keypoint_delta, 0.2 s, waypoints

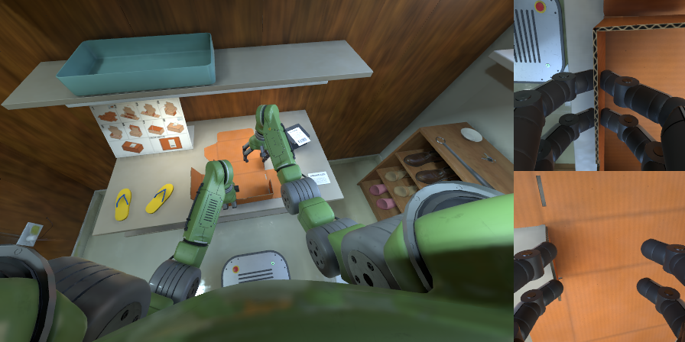R -8 679 485, -19 98 -2, -97 -19 -14, 66, tips 18 -41 146, 18 41 146, -18 41 147, -18 -41 147. L -115 715 272, 1 100 1, -15 -1 99, 0, tips 19 5 145, 18 -7 145, -18 -6 146, -18 6 146. Base. Camera 785, 0 86 51, 100 0 0

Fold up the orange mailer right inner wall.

R685508465440500490460468490t500501501i500500500m500500500r500499500 L501502501497499502498499493t500479487i500534477m500534477r500463475 B500500500
